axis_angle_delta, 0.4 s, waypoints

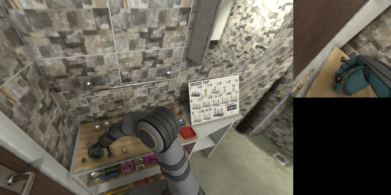R 370 312 29, 1 4 -100, 17 98 4, 23, tips 13 22 104, 20 58 105, 5 58 105. Camera 22 136 668, 75 -21 -63, -27 -96 0

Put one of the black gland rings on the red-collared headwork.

position: 0.0 0.0 0.0; gripper: 1.5; thumb: 0.0 0.4 0.0; index: 0.0 -0.4 0.0; middle: 0.0 -0.3 0.0
